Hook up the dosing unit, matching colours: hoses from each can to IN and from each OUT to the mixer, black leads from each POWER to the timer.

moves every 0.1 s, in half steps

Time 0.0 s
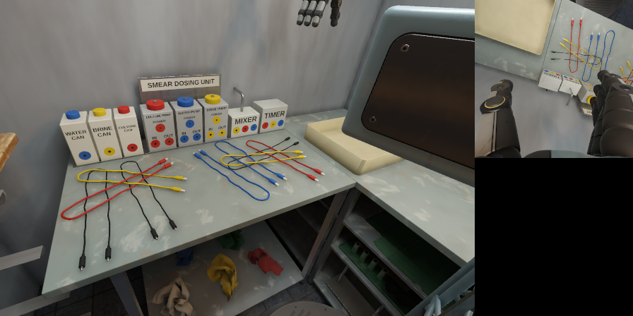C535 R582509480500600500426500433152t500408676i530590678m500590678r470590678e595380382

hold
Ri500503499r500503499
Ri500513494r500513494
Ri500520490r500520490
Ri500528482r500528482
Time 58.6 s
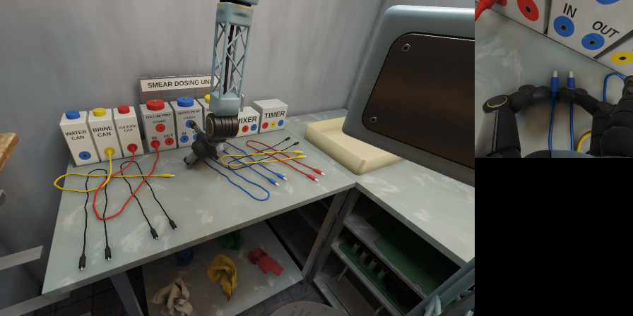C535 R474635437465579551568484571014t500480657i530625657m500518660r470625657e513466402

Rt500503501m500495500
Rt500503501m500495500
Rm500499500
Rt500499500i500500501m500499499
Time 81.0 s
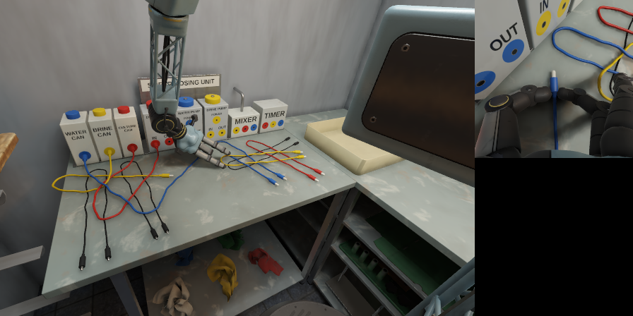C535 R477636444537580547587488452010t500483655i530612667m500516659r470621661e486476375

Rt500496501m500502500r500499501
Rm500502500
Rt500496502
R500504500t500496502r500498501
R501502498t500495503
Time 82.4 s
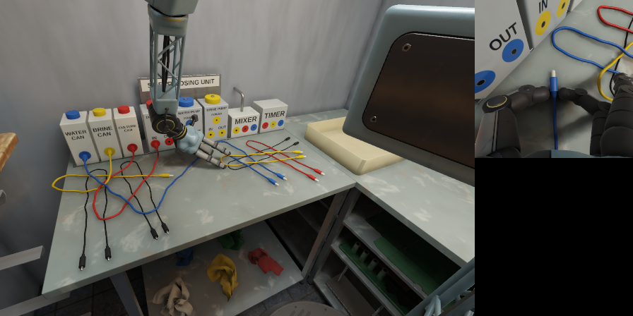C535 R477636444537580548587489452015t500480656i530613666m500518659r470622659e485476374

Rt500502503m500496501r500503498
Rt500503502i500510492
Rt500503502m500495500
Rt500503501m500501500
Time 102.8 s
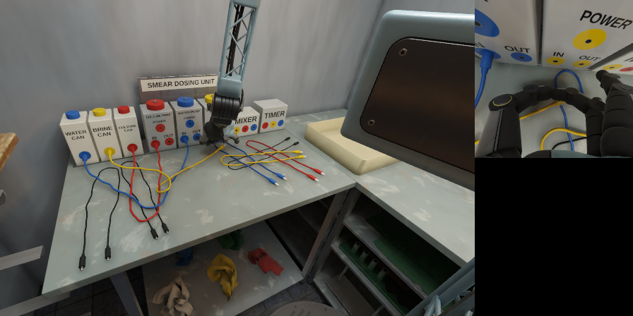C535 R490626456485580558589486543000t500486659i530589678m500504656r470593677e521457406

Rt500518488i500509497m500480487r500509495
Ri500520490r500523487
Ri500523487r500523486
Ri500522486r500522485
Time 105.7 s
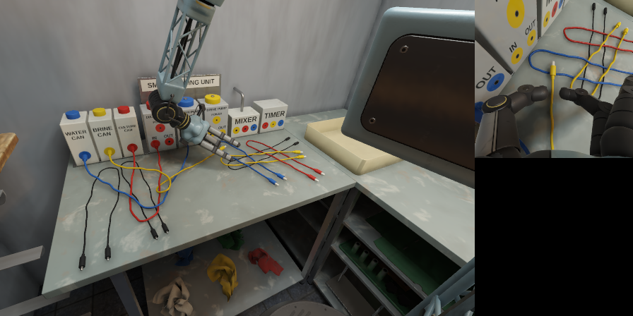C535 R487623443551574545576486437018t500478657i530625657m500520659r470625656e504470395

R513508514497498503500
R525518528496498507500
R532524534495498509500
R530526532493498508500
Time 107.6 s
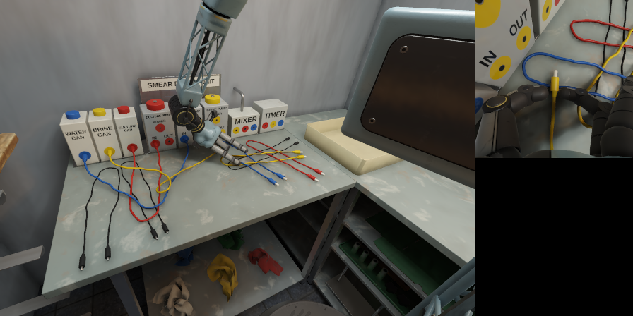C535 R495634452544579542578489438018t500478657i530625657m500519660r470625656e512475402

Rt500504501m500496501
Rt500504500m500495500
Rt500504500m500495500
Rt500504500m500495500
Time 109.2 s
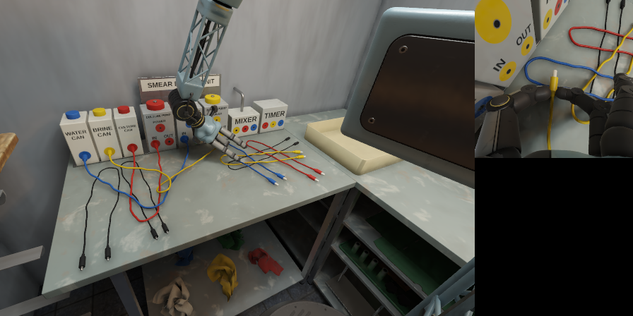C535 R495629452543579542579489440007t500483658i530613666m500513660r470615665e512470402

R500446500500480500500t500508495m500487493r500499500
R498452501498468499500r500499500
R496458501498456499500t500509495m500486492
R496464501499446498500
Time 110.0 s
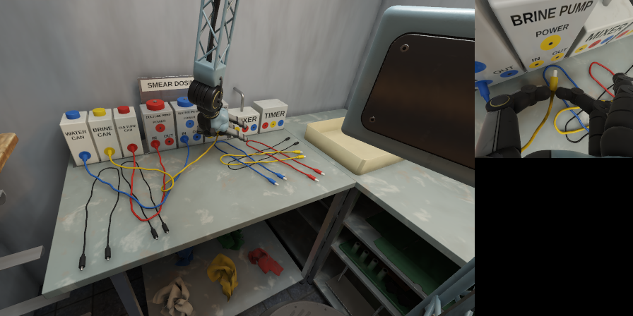C535 R493617453508580560599487504007t500483659i530612667m500513660r470612667e511449397

R497522503500450500500t500512493i500498501m500482489r500498501
R496530505500452500500
R494534507500454500500t500513492i500498501m500481488r500498501
R493532510500466500500
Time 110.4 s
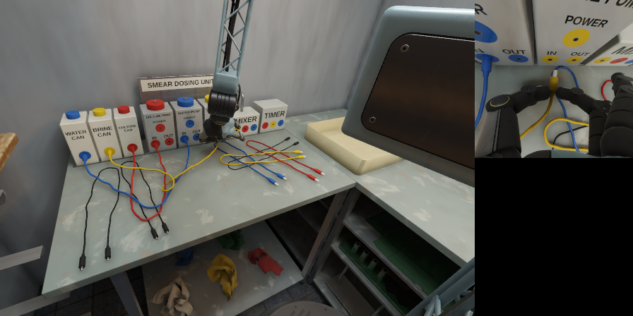C535 R491623454489580559592485537007t500483659i530610668m500513660r470610668e518453404

R492524512499478502500t500514491i500499501m500480487r500499501
R493514508
R496504507t500515491i500498501m500478486r500498501
hold
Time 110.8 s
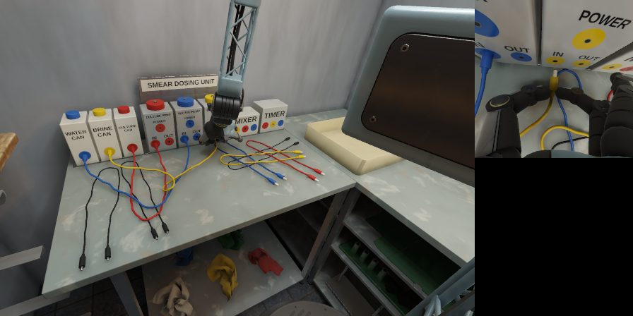C535 R490626456484580558589486543007t500483659i530608669m500513660r470608669e521456407

R501500502500498500500t500516490i500498501m500477485r500498501
hold
Rt500516489i500498501m500476484r500498501
Rt500517489i500506496r500506496
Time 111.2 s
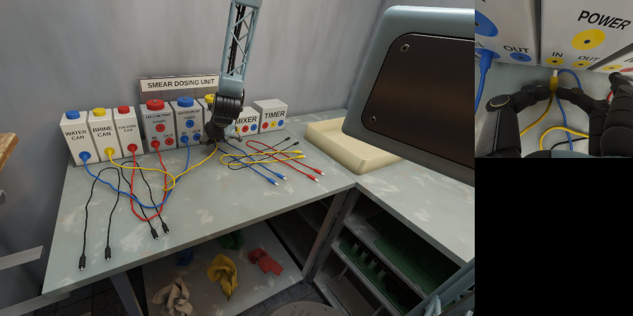C535 R490626456484580557589486544007t500483659i530606670m500513660r470606670e522456407

Ri500517487r500517488
R500500500i500517488
Ri500512491r500513490
Ri500507495r500506494
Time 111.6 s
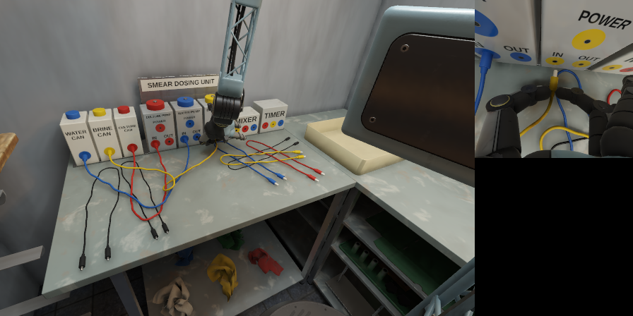C535 R490626456484580557589486544007t500483659i530623658m500513660r470623658e522457407

hold
hold
hold
hold
hold
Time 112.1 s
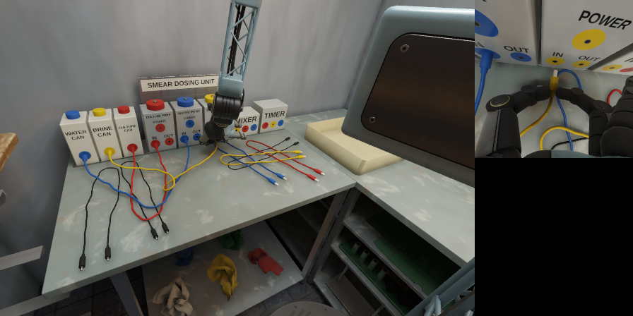C535 R490626456484580557589486544007t500483659i530626655m500513660r470626655e522457407

R493500508495500496500
R487500517491500495500
R486498519492500498500
R492498514
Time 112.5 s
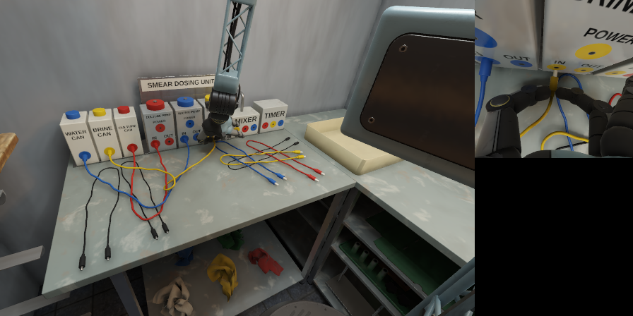C535 R488626459486583554589487544007t500483659i530626655m500513660r470626655e520456406

R497498512
R495500509
R499500510
R503498511
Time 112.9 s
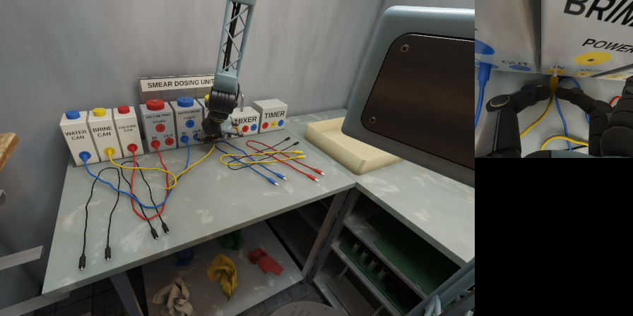C535 R487626461486583553589487544007t500483659i530626655m500513660r470626655e520456406

R502498513
R500498515
R496500513
R497500510
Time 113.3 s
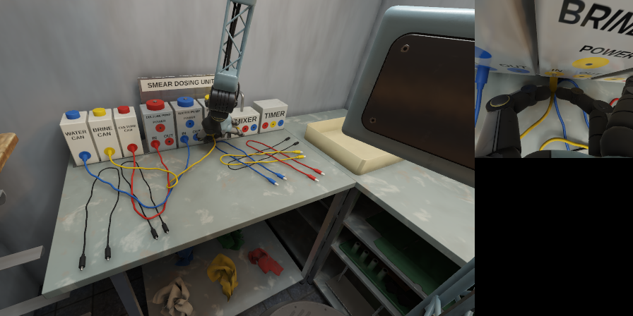C535 R487626462486583553589487545007t500483659i530626655m500513660r470626655e520456406

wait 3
R500500506t500509495m500487493
R501500502t500500499m500499500
Rt500499500m500501500
R502500501502500501500t500499500
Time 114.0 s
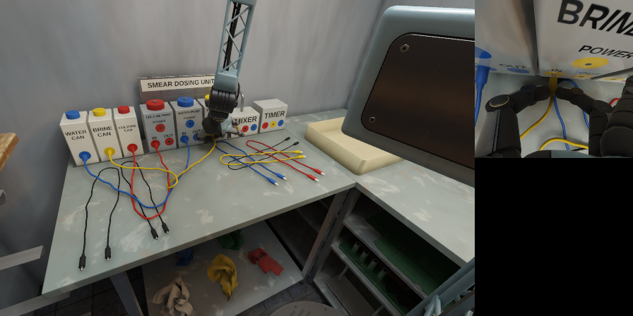C535 R487626462486583554589487544008t500482659i530626655m500513660r470626655e520456406

R504502499517498507500t500499500m500502500
R506504495531498515500t500498500m500502500e523542521
R507506490542496521500t500496500m500504500e498564508
R503506488548494522500t500496500m500503500e463582485
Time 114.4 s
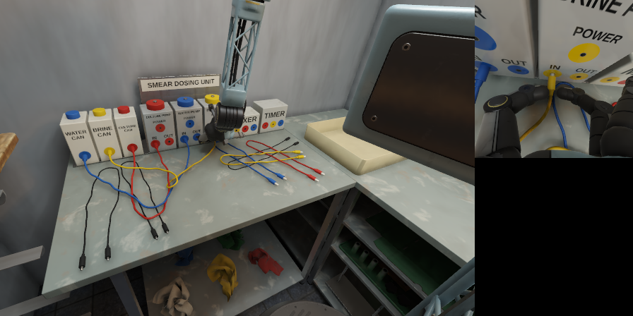C535 R488626462476566571589485543014t500479659i530626655m500516660r470626655e522463408

R502508486549494525500e461596482
R502506486545496524500t500500499m500501500e473600484
R503504490534496518500t500502499i500499501r500499501e488584490
R502504494524498511500t500503499
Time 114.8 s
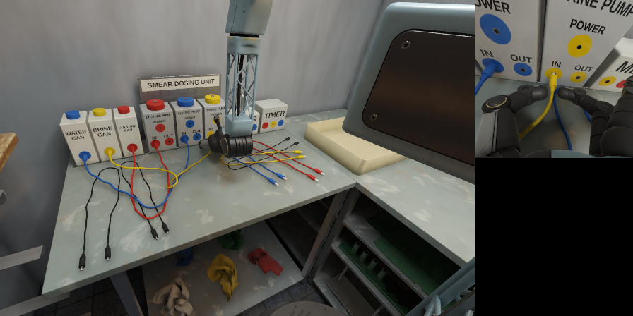C535 R488626460466540585589486542016t500478658i530626656m500517660r470626655e516481405

Rr500499502
Ri500499501
hold
Rt500501500
Rt500502500m500498500
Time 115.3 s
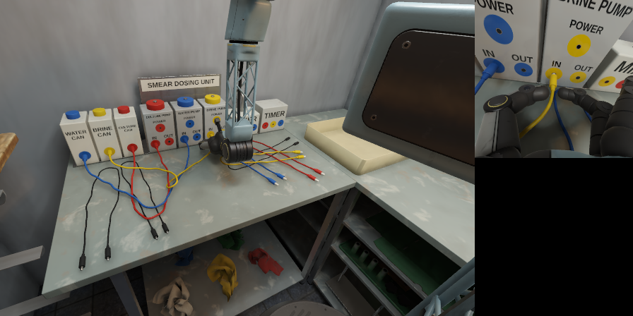C535 R488627460466537586590486542014t500480658i530625657m500517660r470625657e516485404

Rt500505500m500495500
Rm500495500
Rt500505500m500495500
Rt500504500m500494500
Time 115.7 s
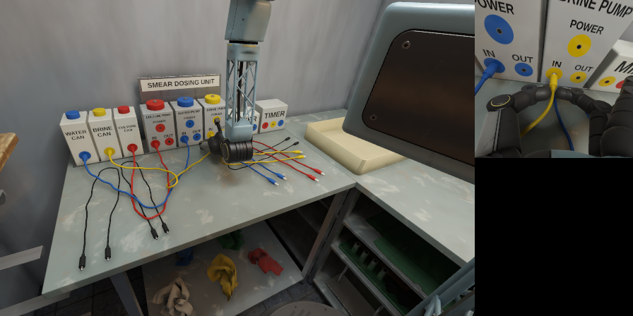C535 R488627460466537586590486542006t500483658i530625657m500513660r470625657e516485404

R502500501t500504500m500495500
Rt500505499m500494499
Rt500504497i500499501m500493496r500499501
Ri500498502r500498502
R497498512t500504497i500497503m500493496r500497502
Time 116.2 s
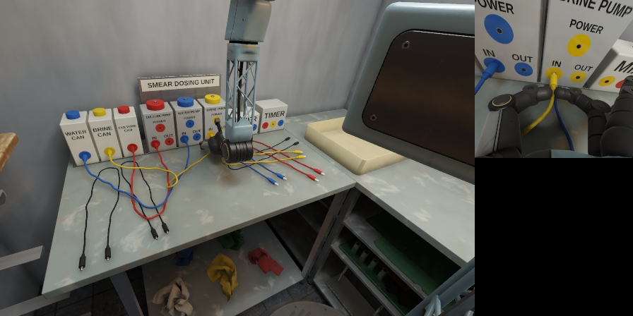C535 R488627460466537586590486542001t500485658i530624657m500510661r470624658e516485404

R492496519r500497502
R491494524i500498502
R490494526t500505498m500492496r500496503
R490496526i500498502m500491496
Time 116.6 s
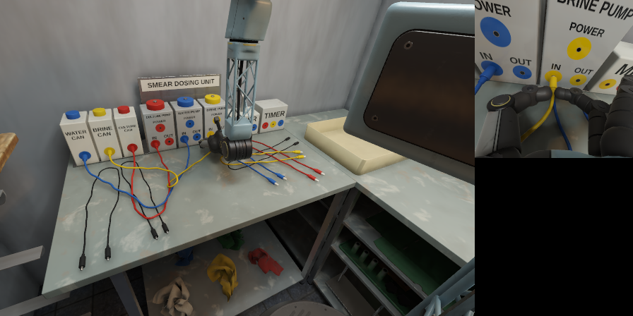C535 R488626461466537586590486542002t500485657i530622660m500511660r470621660e516484405

R488496528t500506498m500490496r500496504
hold
R494500519t500507498i500499501m500488496r500497502
R497500512i500499501r500500499
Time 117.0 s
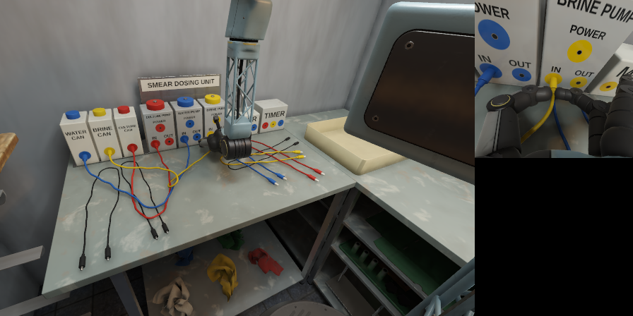C535 R487626463465537586590486542003t500485657i530620661m500511659r470617664e516484405

R500500506t500508498m500487495r500501499
R501502504t500508497i500499501m500486494r500498501
hold
Rt500509496i500499501m500485492r500496503
hold
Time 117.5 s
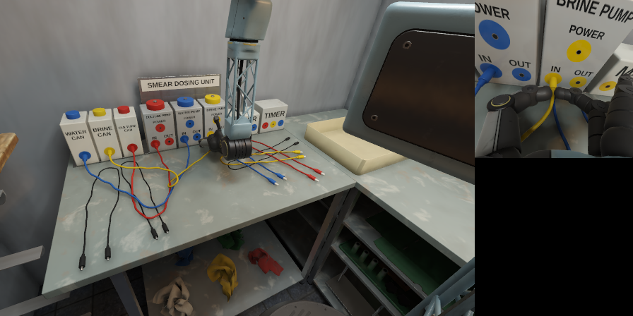C535 R487626462465537586590486542002t500485658i530619662m500510660r470614665e516484405

R498502506t500510495i500499501r500499501
R501502504t500506497i500501499m500490494r500502499
R501502502t500499499i500504496m500501498r500508494
Rt500494500i500505496m500508500r500511491
Rt500493500i500508493m500510500
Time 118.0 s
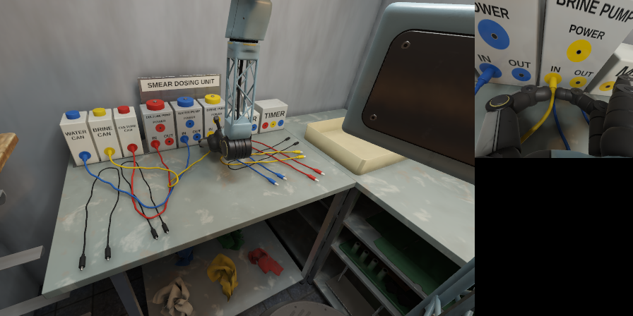C535 R487626463466537586590486542008t500482657i530619662m500514659r470621660e516484405

R502500499t500493501i500507494m500509501
R502494494t500496501m500504501
R504482487500502500500t500499500m500501500
R509470478500508500500
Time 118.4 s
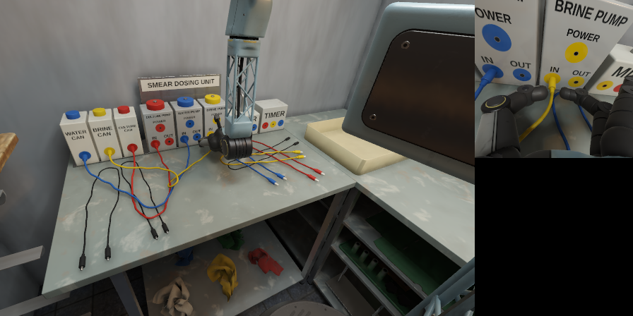C535 R488623461467537587590486541019t500478658i530625657m500520660r470624657e516483405

R516462473498522499500
R523462471494536498500
R527472471492548498500
R531482472492556500500e492478493
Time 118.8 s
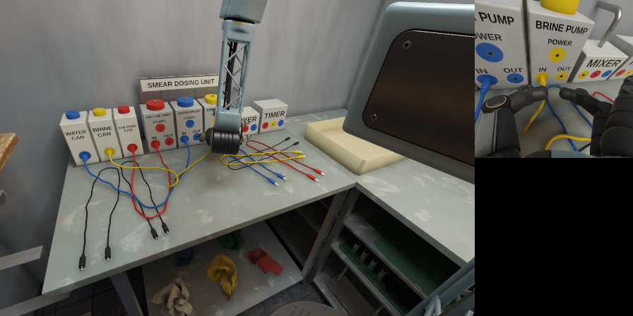C535 R494616454493541591598486514019t500478657i530625657m500520660r470625657e515474405

R533488474490560499500
R533492474490562499500
R535494473490562499500
R536496475489562501500
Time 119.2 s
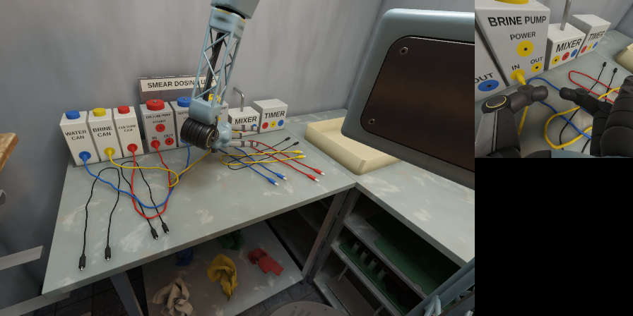C535 R502615448532547582595486471018t500478657i530625657m500520660r470625657e516472405

R536496477491562504500
R536496477491562504500
R538496476492562506500
R538496478492562506500
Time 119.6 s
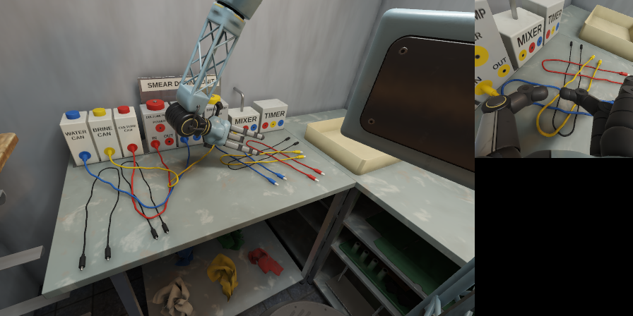C535 R511614442562554557573487433018t500478657i530625657m500520660r470625657e522474409

R539496480492562506500
R539494480494562507500e552516530
R542494479495562509500e557520531
R542496479495562509500e566516532
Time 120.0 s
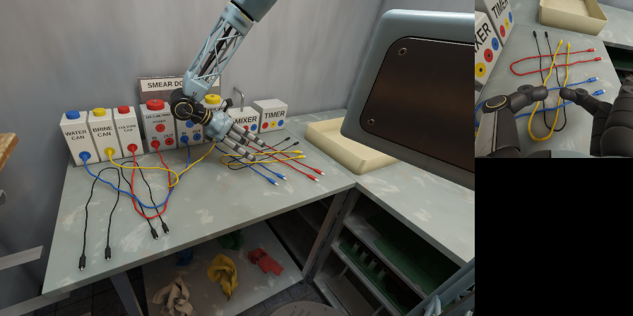C535 R520613437577560523538487408018t500478657i530625657m500520660r470625657e532477415

R541496481495562509500
R544496479497560510500
R544496479499560510500
R543496481499562510500
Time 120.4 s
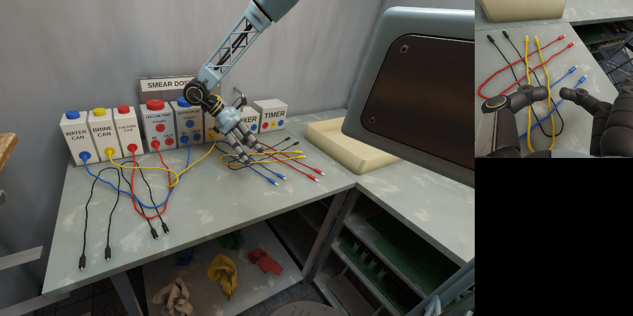C535 R528612431575565488495487401018t500478657i530625657m500520660r470625657e547478421

R544498484500562508500
R545500482502562509500
R545508482502562509500
R546514484504560509500
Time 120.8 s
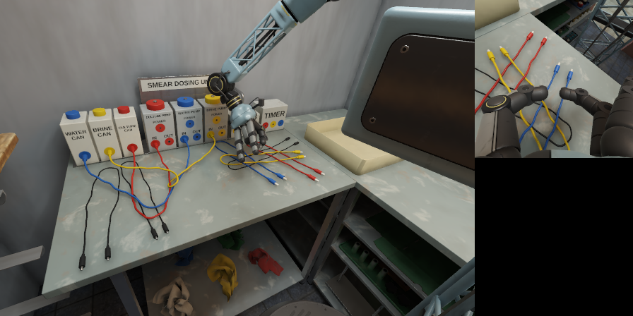C535 R536612427561570461458487410018t500478657i530625657m500520660r470625657e567478426

R548526487504554509500
R548534487502546507500e598520506
R538538490501532504500
R527534493501518502500
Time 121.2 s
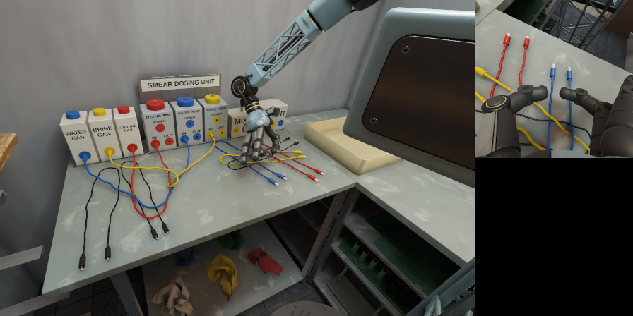C535 R546620424541573445430486430018t500478657i530625657m500520660r470625657e585482427

R514524496
R505512497
R502504501
hold
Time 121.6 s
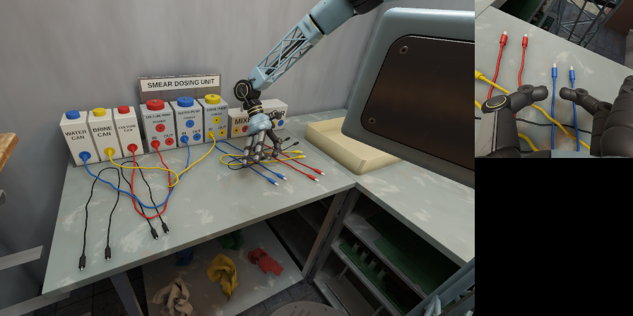C535 R547623424540573445429486431018t500478657i530625657m500520660r470625657e587484427

hold
hold
R511512484505500504500
R522526467509500505500
R531534459509500505500
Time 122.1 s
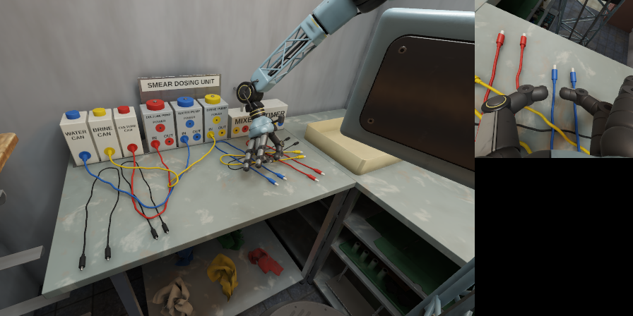C535 R550625420538576447430487430018t500478657i530625657m500520660r470625657e590483427

R526538462509500505500
R518538474507500504500
R508532488503500503500
R504526495
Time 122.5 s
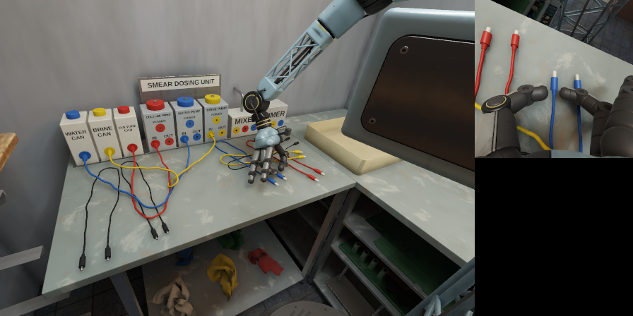C535 R554633415536579451430489430018t500478657i530625657m500520660r470625657e593485427

R501520498
R500512500
Rt500500501
hold
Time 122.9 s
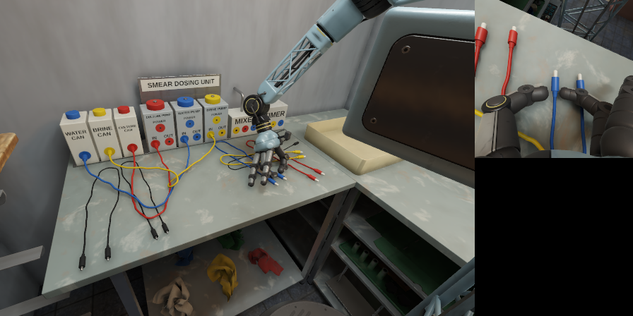C535 R554636414536579451430489430018t500479656i530625657m500520660r470625657e593486427

Rt500499502
hold
Rt500499503
hold
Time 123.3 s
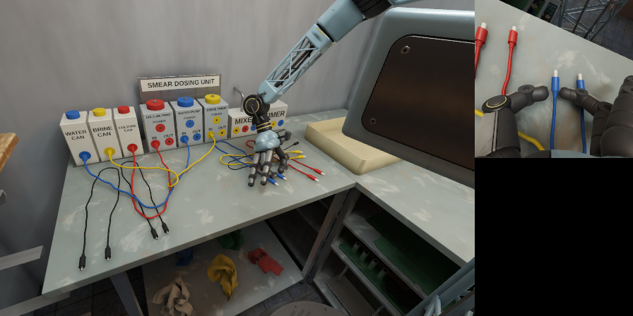C535 R554636414536580452430489430017t500479657i530625657m500520660r470625657e593486427

Rt500498503
Rt500501502m500498500
Rt500504501m500495500
hold
Rm500495500
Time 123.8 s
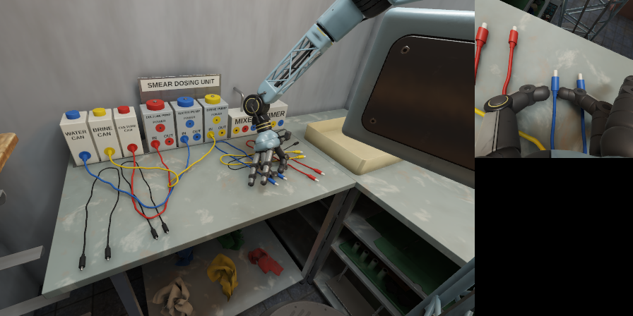C535 R554636415536580452430490430012t500482657i530625657m500516660r470625657e593486427

Rt500503501m500501500
hold
Rt500503501m500502500
Rt500503501
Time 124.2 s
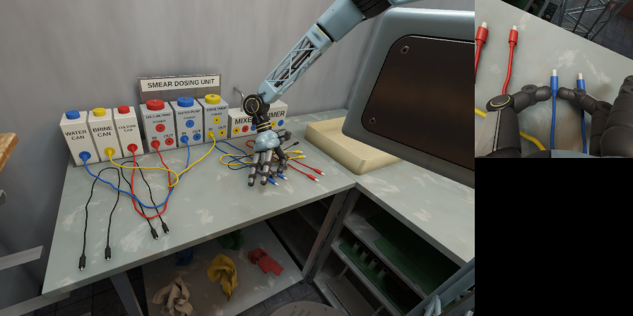C535 R554636415536580452430489430009t500484657i530625657m500517660r470625657e593486427

Rt500503501
Rt500503501
Rt500499500m500498499
Rt500500499i500497503m500495498r500495504
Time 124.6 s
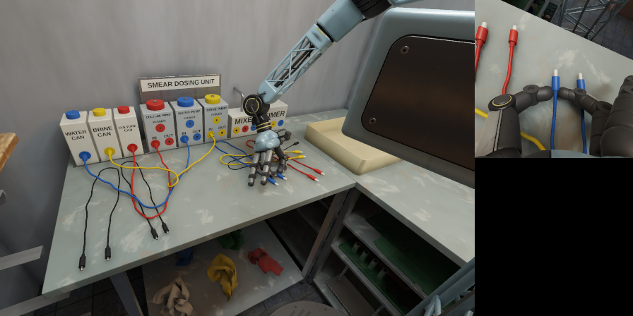C535 R554636415536580452430489430008t500486657i530625657m500517660r470625657e593486427

Ri500494505r500493506
Ri500492507r500493506
Rt500501500i500493506r500492506
Ri500493505m500497499r500492506
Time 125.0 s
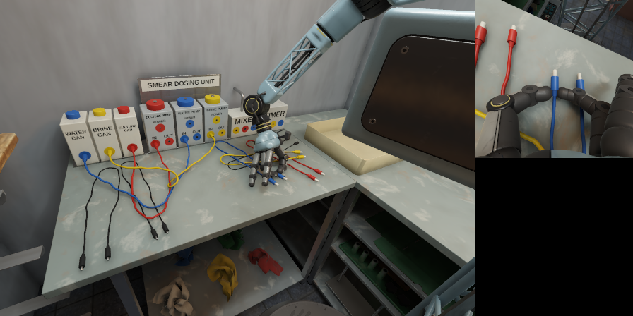C535 R554636414536580451430489430008t500485657i530618663m500516660r470621660e593486427

Ri500496503
R500500500t500505498i500499500m500492496r500492506
R500482500t500512493i500498501m500480488
R502462499t500520487i500496503m500469477r500492506
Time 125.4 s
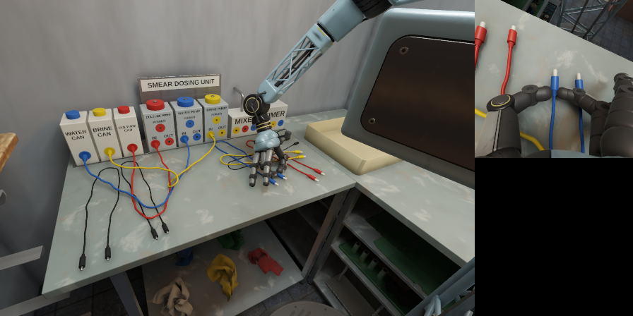C535 R554635414536580451430488430007t500485657i530614666m500516660r470618662e593485427

R502448499t500523484i500492505m500466473r500492505e512458501
R507446492500496500500t500521486i500492505m500469478r500492505e516458501
R516458480500492500500t500518488i500492505m500473483r500492505
R531474465500484500500t500516489i500492505m500477486r500492505
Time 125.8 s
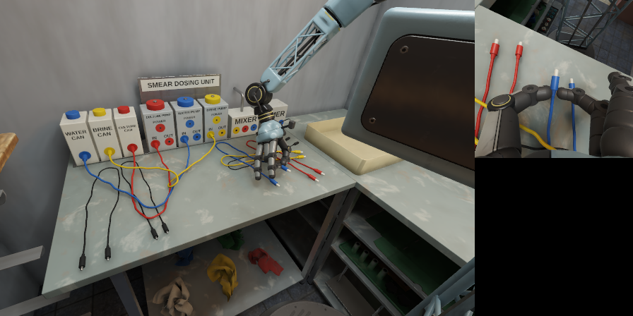C535 R556624412537580453432489428007t500485659i530605671m500515659r470606670e597476427

R547490453500472500500t500518487i500492504m500475484r500492505
R556502452498460499500t500521485i500496502m500472481r500491504
R555504468498452499500t500523483i500498501m500469478r500493503
R548498487500446500500t500525480i500498501m500466474r500495502e471478500
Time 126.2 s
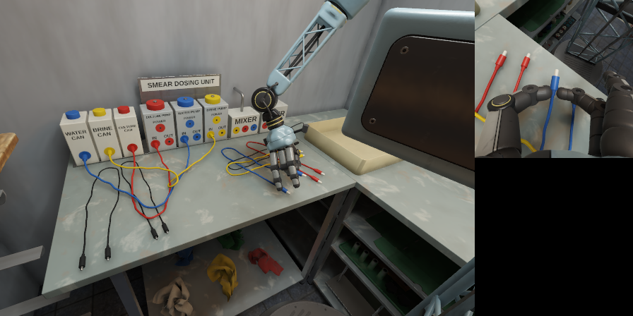C535 R567623404549580464455488412007t500485659i530598675m500515659r470596675e594470427

R540492507500442500500e463474499
R534488518500440500500i500499500e459470498
R526486524501440498500t500526480i500499500m500464472e457468498
R522486525501440498500e461470497
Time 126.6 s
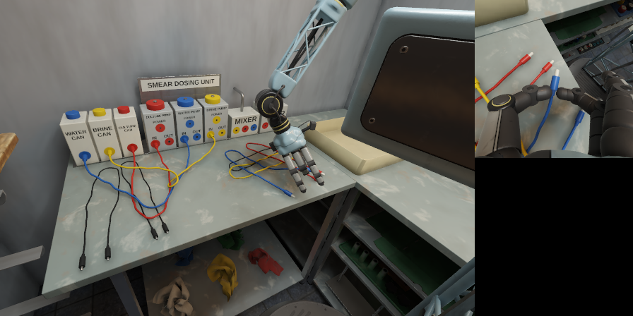C535 R575621407559580489497488401006t500484660i530596676m500514659r470594676e587463427

R520484525500440500500i500498500
R517486526500438500500
R513488527502440501500
R507490527502440501500
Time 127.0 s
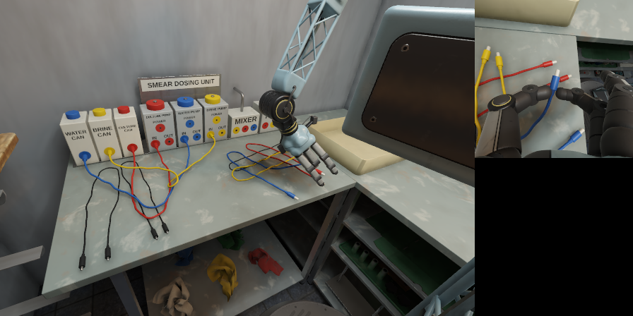C535 R579618414558580516542488410006t500484660i530594676m500513659r470594676e579456426

R502494528500440500500e478486496
R499496531500440500500e482488497
R496496536500440500500e488490497
R493496540502440501500
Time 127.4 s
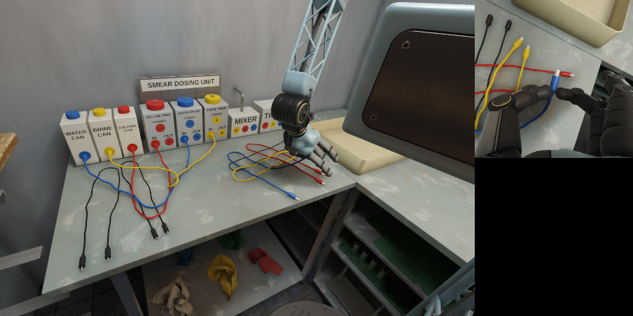C535 R579617421545580539577487438006t500484660i530594676m500513659r470594676e575453425

R490496543502440501500
R486496548500440500500
R480498553500440500500
R477498558502440501500
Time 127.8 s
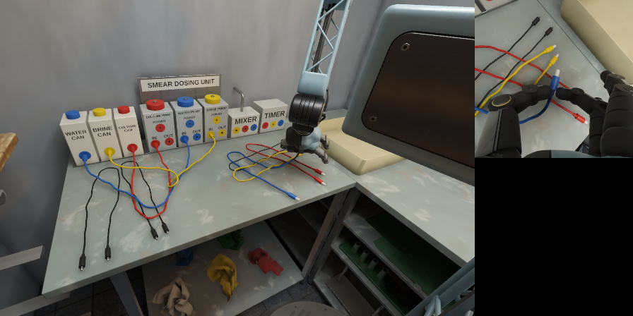C535 R575617432523580555597487478006t500484660i530594676m500513659r470594676e575450424

R473498565502440501500
R465500569500442500500
R455502574500444500500
R448504578499446502500
